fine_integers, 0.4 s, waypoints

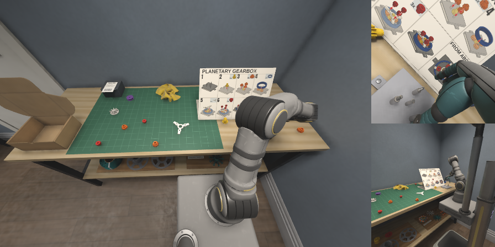R 414 -283 92, 0 1 -100, 100 1 0, 60, tips 13 -10 103, 13 88 104, 5 36 63. Base. Camera 14 155 616, 61 -2 -79, -4 -100 0
41400,-28330,9171,-22130,-22269,-95,6017,1268,-1049,10323,1262,8825,10407,484,3630,6293,0,0,0

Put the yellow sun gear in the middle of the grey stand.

42556,-26007,9007,-19907,-23818,136,4198,1267,288,10429,1277,7475,10517,486,3639,6293,3,-16,0
